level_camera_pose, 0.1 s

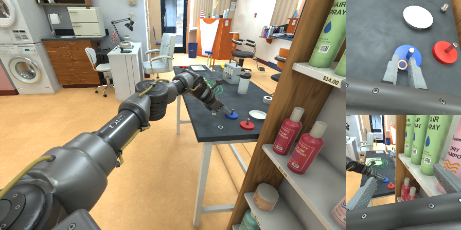R 325 78 223, 23 7 97, 94 -28 -20, 110. L 268 411 704, 78 62 7, 9 0 -100, 19. Camera 438, 0 52 85, 100 0 0
R581520306523507597594472480110 L567603426578562507509500400019

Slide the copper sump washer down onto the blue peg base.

L567600426578562507509500400017
